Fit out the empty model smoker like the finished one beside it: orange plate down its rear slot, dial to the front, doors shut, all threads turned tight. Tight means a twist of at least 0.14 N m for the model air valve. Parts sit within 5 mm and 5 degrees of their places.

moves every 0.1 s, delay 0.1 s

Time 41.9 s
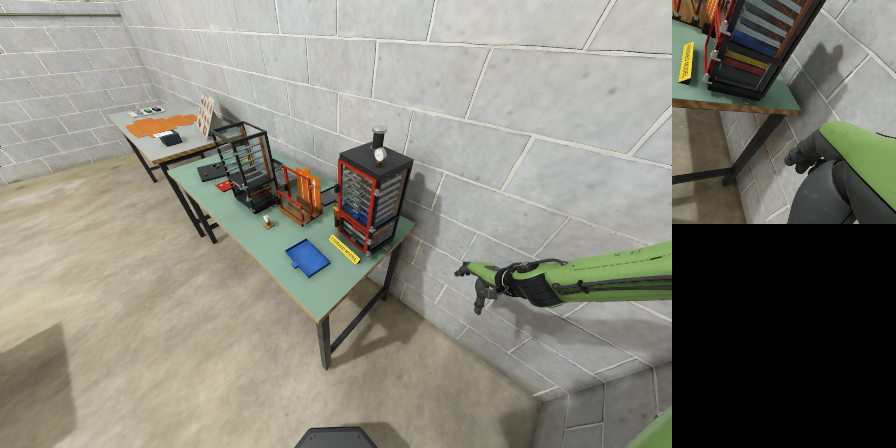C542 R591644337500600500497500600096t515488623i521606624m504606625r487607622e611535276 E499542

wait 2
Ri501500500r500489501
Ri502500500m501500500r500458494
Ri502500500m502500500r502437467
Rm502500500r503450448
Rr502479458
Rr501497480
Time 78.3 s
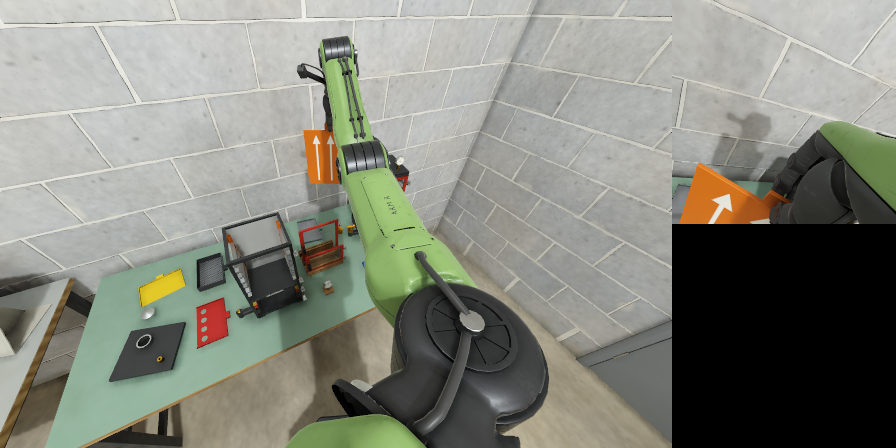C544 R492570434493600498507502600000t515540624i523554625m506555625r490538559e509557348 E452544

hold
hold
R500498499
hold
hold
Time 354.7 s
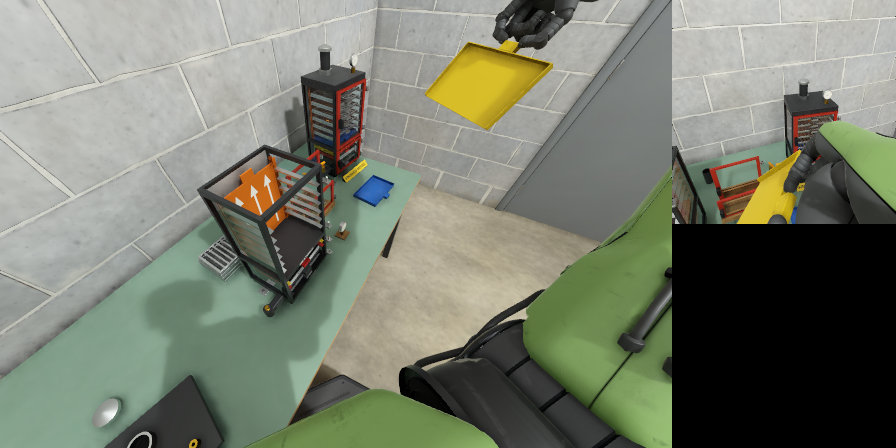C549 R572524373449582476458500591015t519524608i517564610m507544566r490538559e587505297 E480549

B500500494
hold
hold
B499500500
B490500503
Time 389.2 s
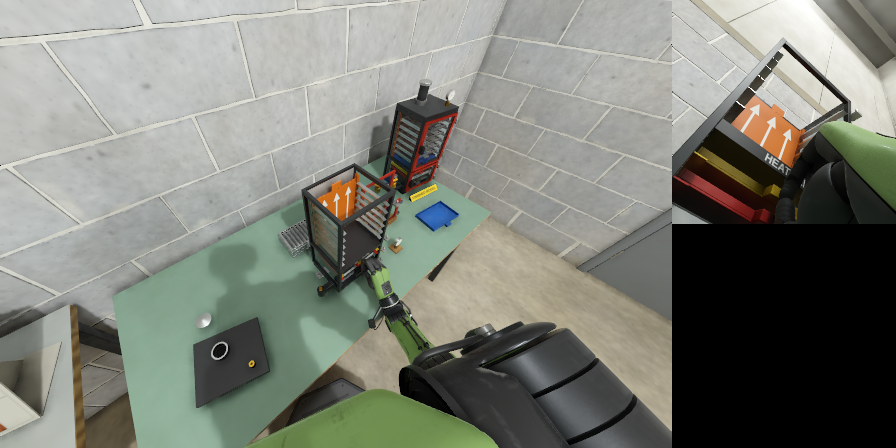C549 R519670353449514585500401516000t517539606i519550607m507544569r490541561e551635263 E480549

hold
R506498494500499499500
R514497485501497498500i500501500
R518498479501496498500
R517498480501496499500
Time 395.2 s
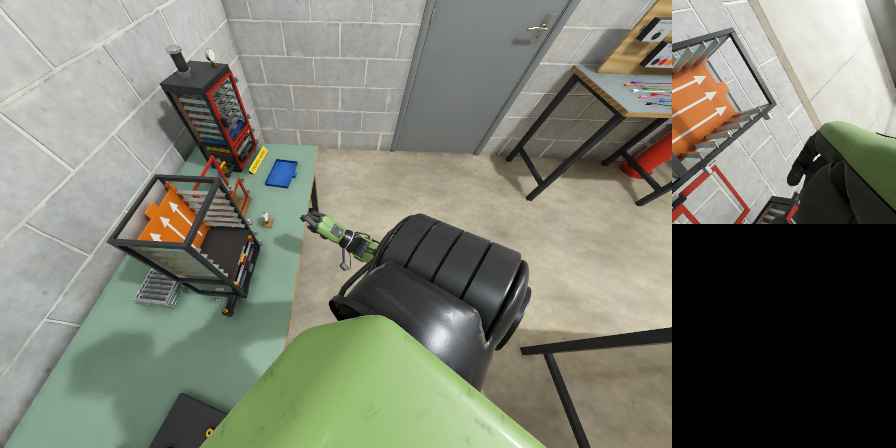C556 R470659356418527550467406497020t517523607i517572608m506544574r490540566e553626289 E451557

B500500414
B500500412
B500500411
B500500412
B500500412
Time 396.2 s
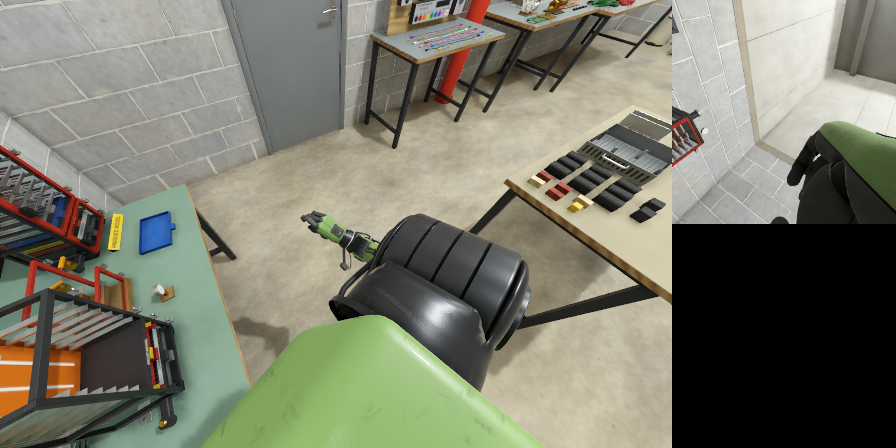C556 R471659356418527550467406497020t517523607i517572608m506544574r490540566e553626289 E451557

B500500436
B500500442
B500500449
B500500456
B500500464
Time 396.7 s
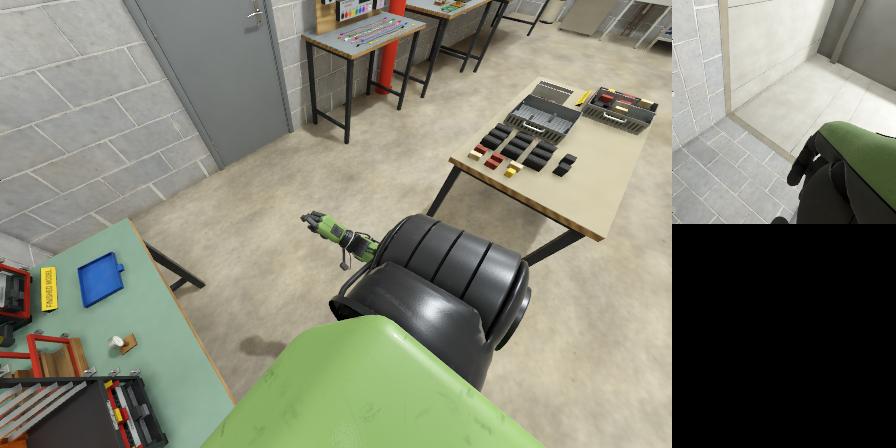C556 R470659356418527550467406497020t517523607i517572608m506544574r490540566e553626289 E451557

R499499500 B500500472
B500500481
B500500489
R499500499
hold
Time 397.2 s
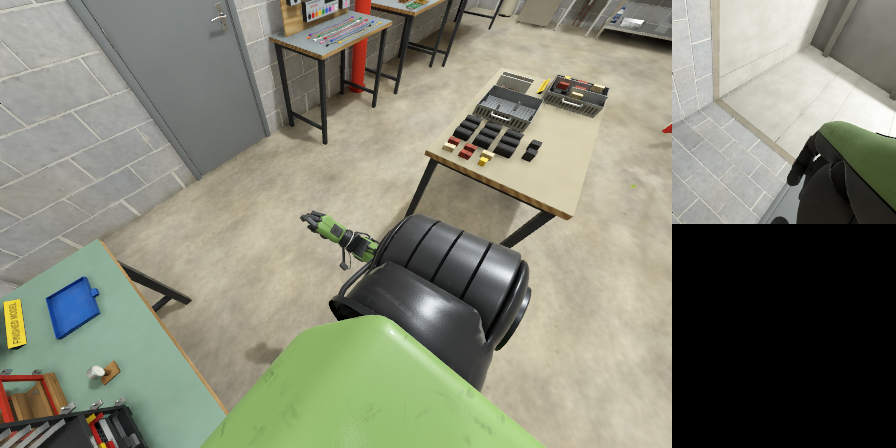C556 R470658356418527550467406497020t517523607i517572608m506544574r490540566e553626289 E451557

hold
hold
hold
B505500500
B513500500
B523500500
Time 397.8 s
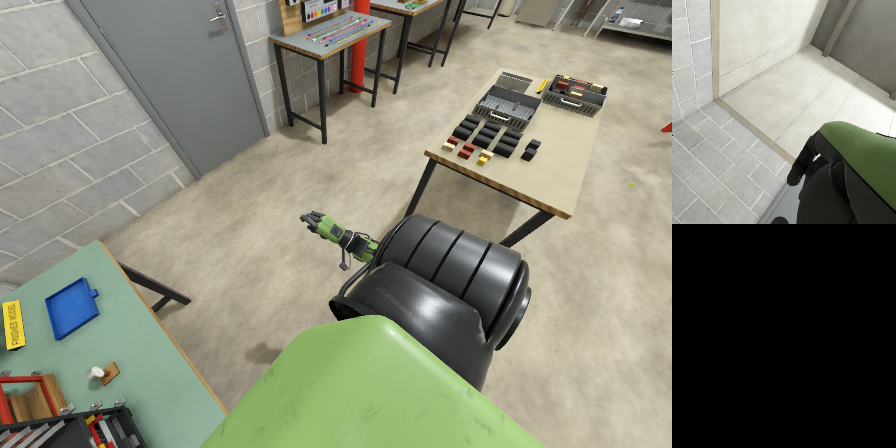C556 R470658356418527550467406497020t517523607i517572608m506544574r490540566e553626289 E451557

B533500500
B542500500
B550500501
B556500501
B563500501
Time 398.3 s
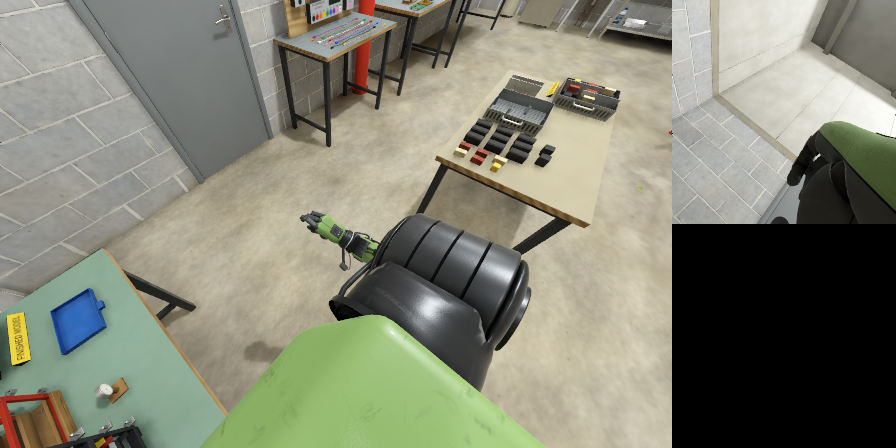C556 R470658356418527550467406497020t517523607i517572608m506544574r490540566e553626289 E451557

B568500501
B571500501
B573500501
B574500501
B574500501
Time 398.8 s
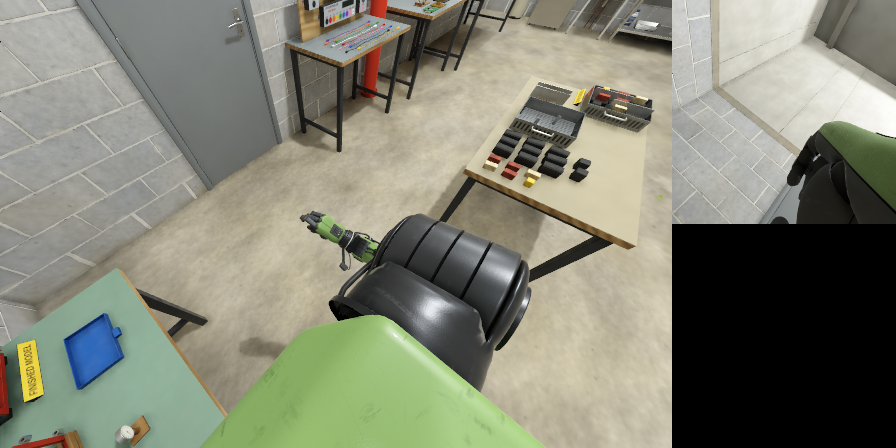C556 R470658356418527550467406497020t517523607i517572608m506544574r490540566e553626288 E451557

B571500501
B568500501
B564500501
B558500500
B551500500
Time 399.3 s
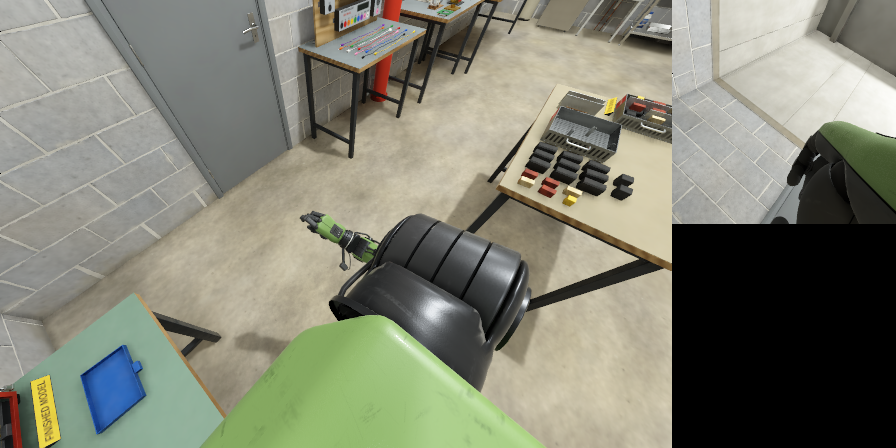C556 R470658356418527550467406497020t517523607i517572608m506544574r490540566e553626288 E451557

B543500500
B535500501
B526500500
B516500500
hold
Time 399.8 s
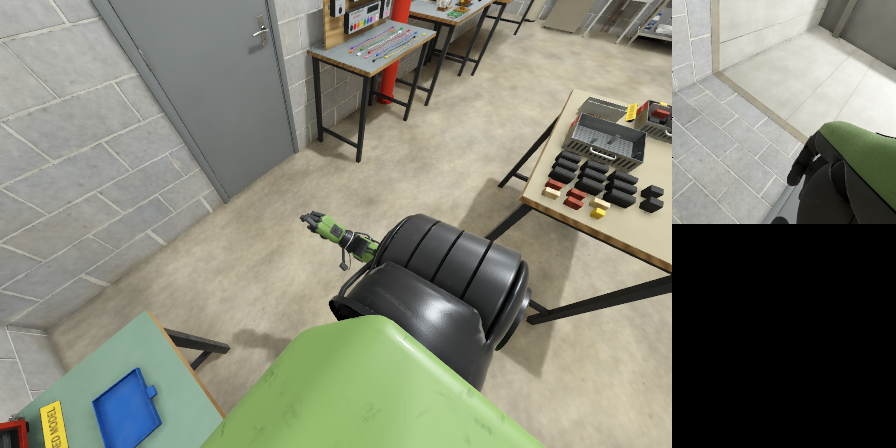C556 R470659355418527550467406497020t517523607i517572608m506544574r490540566e554626288 E451557

hold
hold
hold
hold
hold
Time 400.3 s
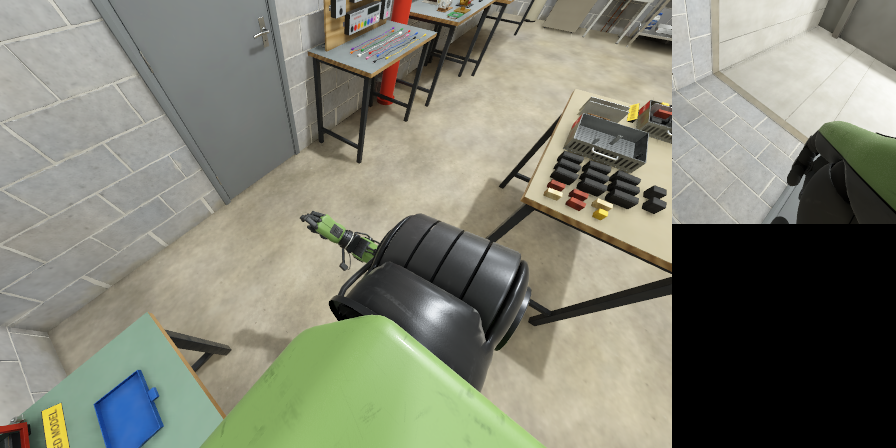C556 R470658356418527550467406497020t517523607i517572608m506544574r490540566e553626289 E451557

hold
hold
B500500502
B500500507
B500500515
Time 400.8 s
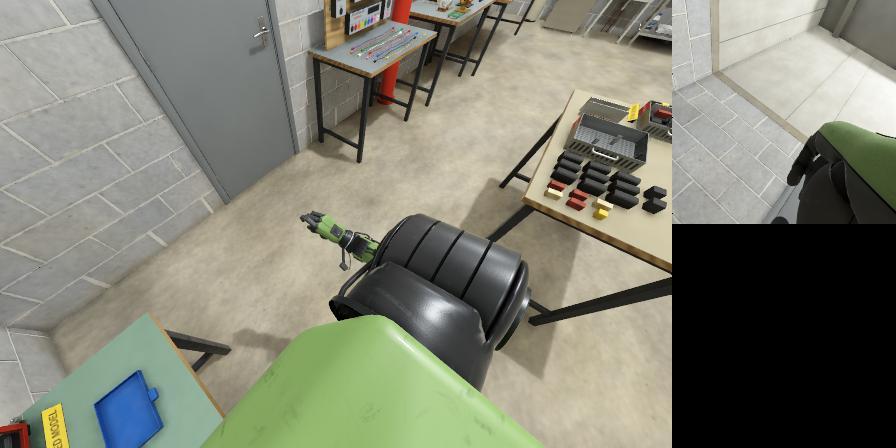C556 R470658356418527550467406497020t517523607i517572608m506544574r490540566e553626289 E451557

B500500523
B500500531
B500500538
R499500500 B500500545
B500500551
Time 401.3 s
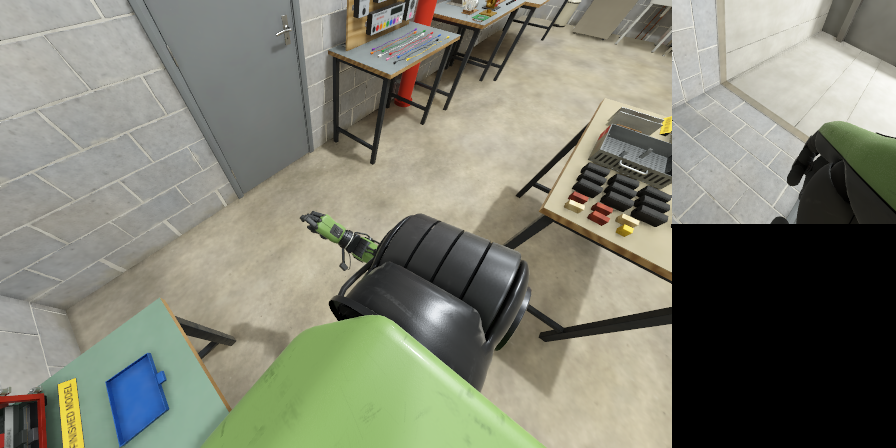C556 R470658356418527550467406497020t517523607i517572608m506544574r490540566e553626289 E451557

R499499499 B500500558
B500500563
B500500568
B500500573
B500500578
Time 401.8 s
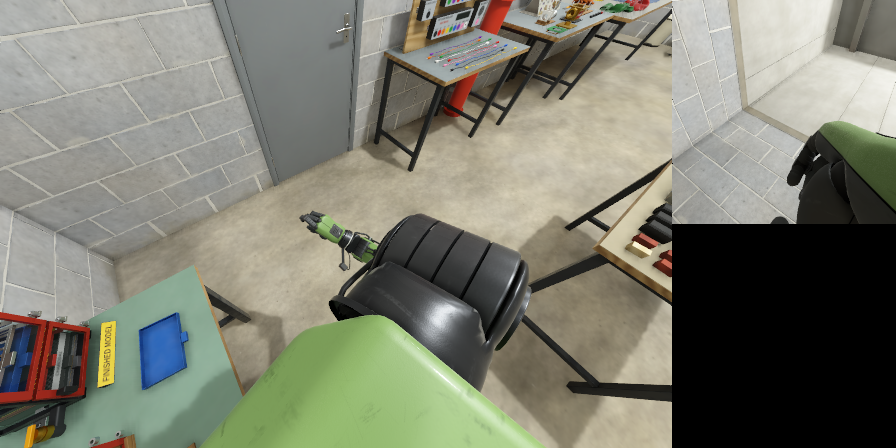C556 R470658355418527550467406497020t517523607i517572608m506544574r490540566e553626288 E451557

B500500581
B500500584
B500500586
B500500589
B500500590
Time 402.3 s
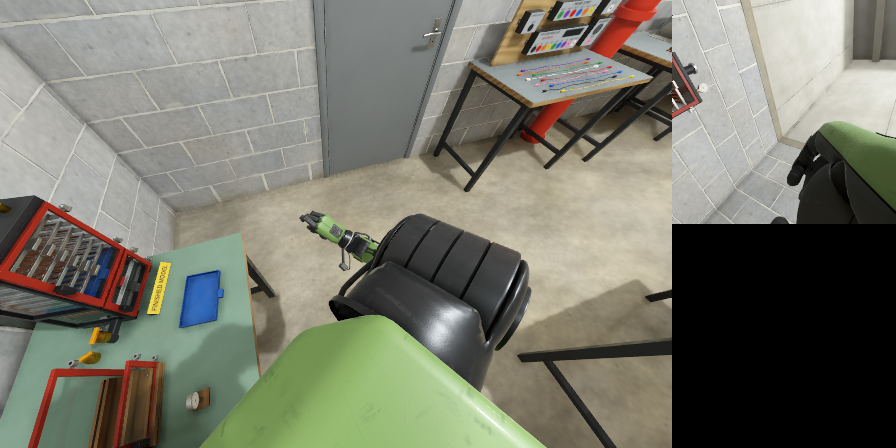C556 R470658355418527550467406497020t517523607i517572608m506544574r490540566e553626288 E451557

B500500590
B500500589
B500500588
B500500587
B500500585
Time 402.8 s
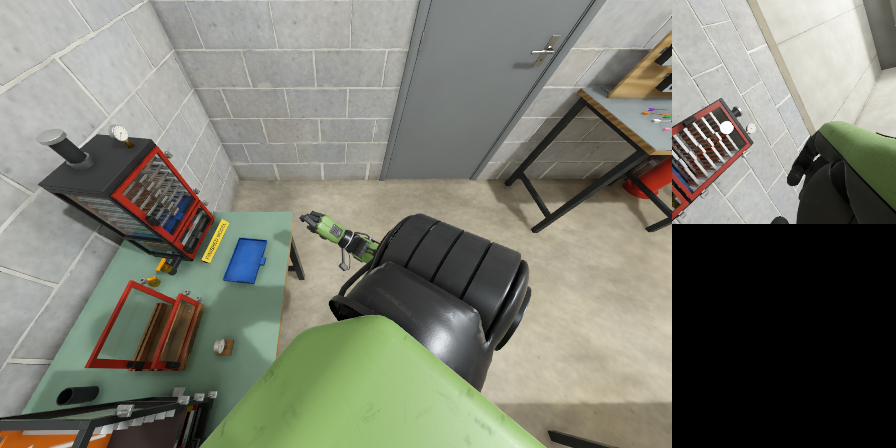C556 R470658355418527550467406497020t517523607i517572608m506544574r490540566e553626288 E451557

B500500582
B500500578
B500500573
B500500569
B500500564
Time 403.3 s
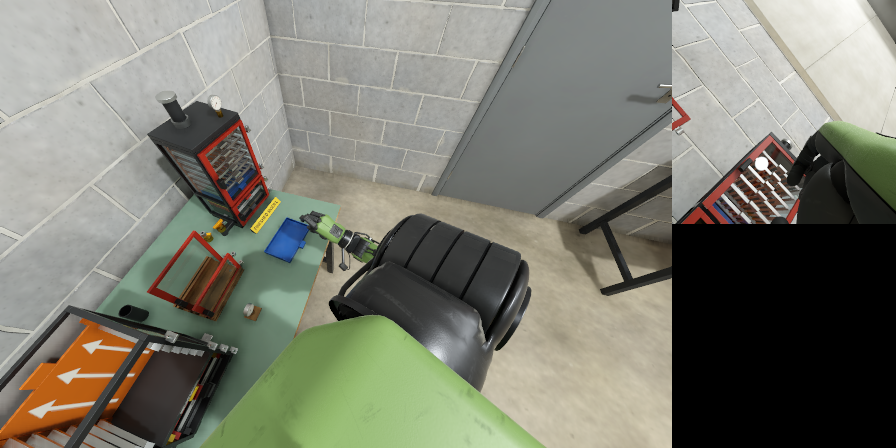C556 R470658355418527550467406497020t517523607i517572608m506544574r490540566e553626288 E451557

R500500500 B500500558
B500500551
B500500544
B500500537
B500500531
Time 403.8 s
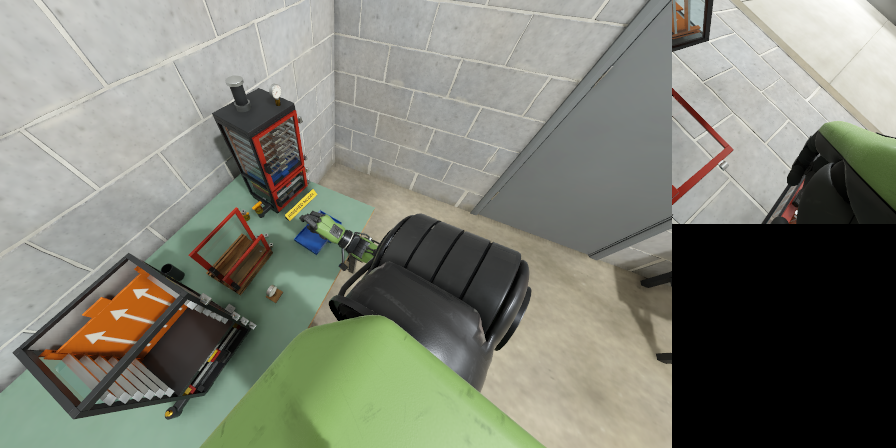C556 R470658356418527550467406497020t517523607i517572608m506544574r490540566e553626288 E451557

R501500500 B500500523
B500500516
hold
hold
hold
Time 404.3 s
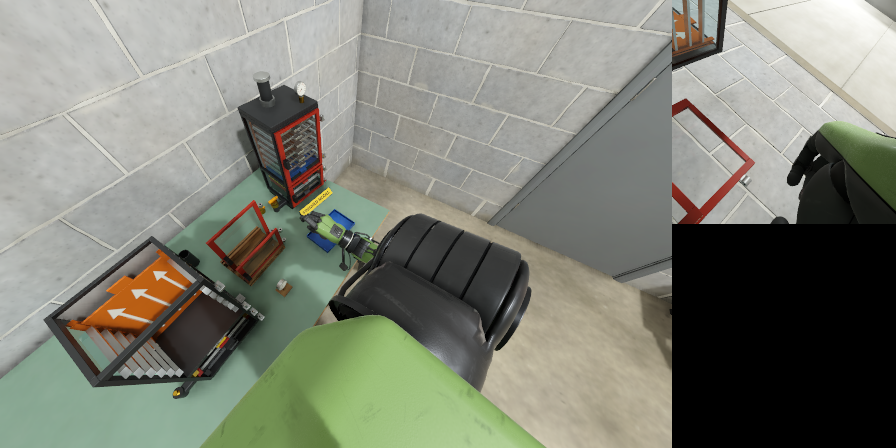C556 R470658356418527550467406497020t517523607i517572608m506544574r490540566e553626288 E451557

R500505504498502496500 B500500500
R500511509495504491500
R501518514492506485500
R504523516490508481500
R508526516489509479500
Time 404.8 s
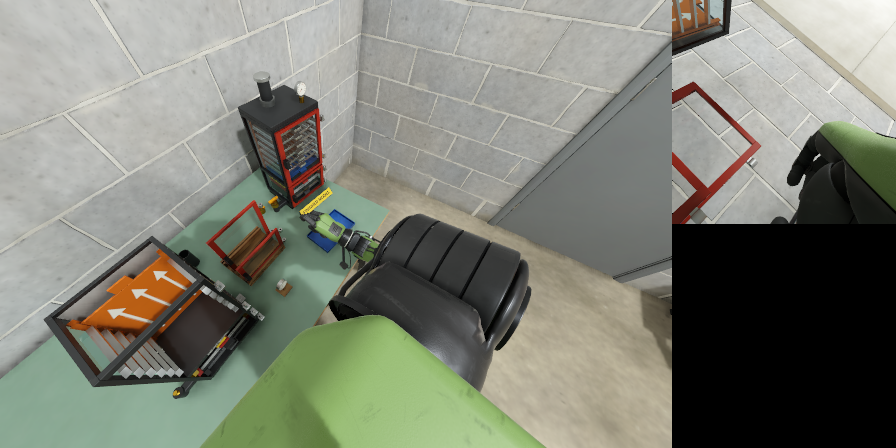C556 R470663359424539552456410504020t517523607i517572608m506544574r490540566e555625289 E451557

R512527515488510478500
R516526513488510477500
R520525511489511476500
R523523508489511476500
R527521504489511476500
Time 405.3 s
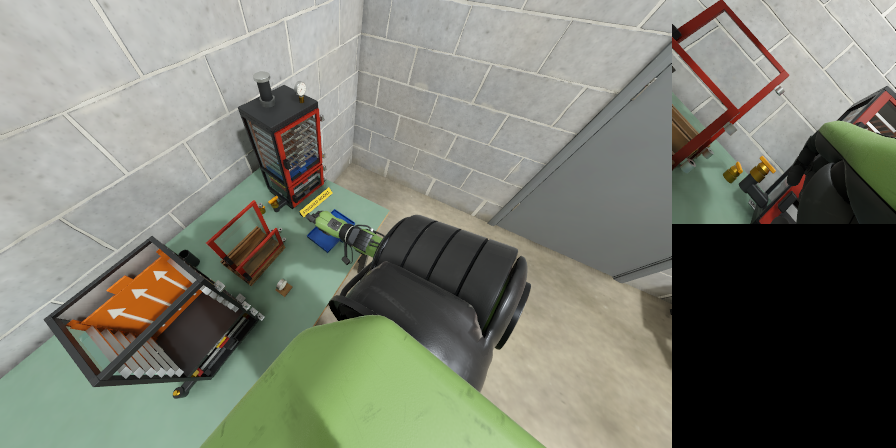C556 R478677366455574551429436530020t517523607i517572608m506544574r490540566e561622290 E451557

R531517502490512476500
R534515499490512477500
R534511497491511478500
R533508494492510480500
R526504495494508484500
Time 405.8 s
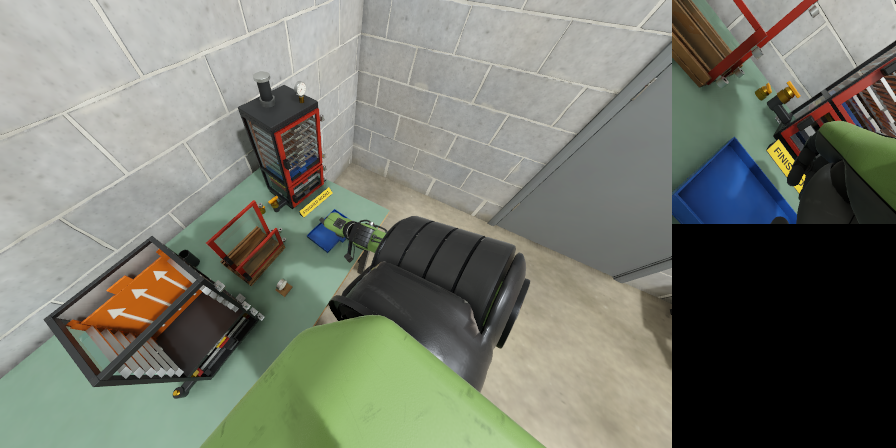C556 R496687366499591540419475554020t517523607i517572608m506544574r490540566e567618291 E451557

R518502496496506489500
R510501497498503494500
R505500499499502497500
hold
R499500500500500500500
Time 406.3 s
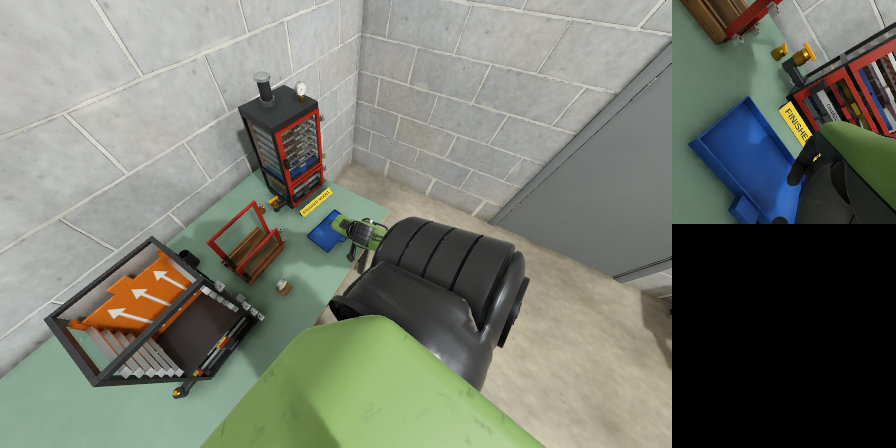C556 R505688364519592534422493562020t517523607i517572608m506544574r490540566e569616292 E451557

hold
hold
R500506501
R501512501
R501516501
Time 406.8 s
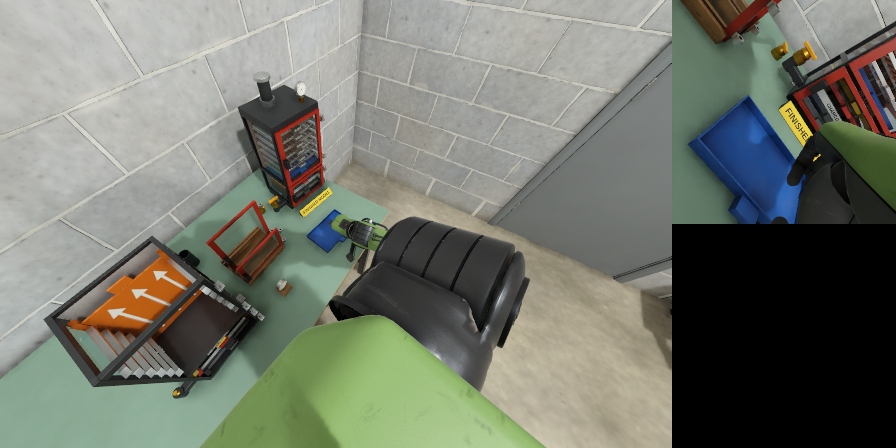C556 R505689364519592534422493562020t517523607i517572608m506544574r490540566e569616292 E451557

R500516501500500501500
R499515500
R500516499
R500515499499500500500
R499514499
